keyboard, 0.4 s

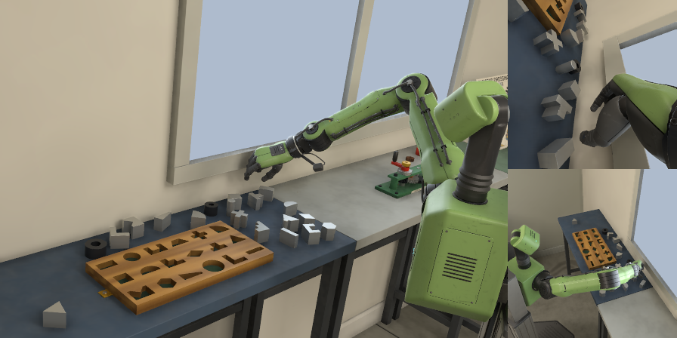R 89 707 1717, -32 83 45, -91 -13 -40, 26, tips 15 18 124, 15 74 126, 7 44 74, -10 40 67. Camera 786, 4 37 93, 99 -12 0

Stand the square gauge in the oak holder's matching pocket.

> a46 s40 q5
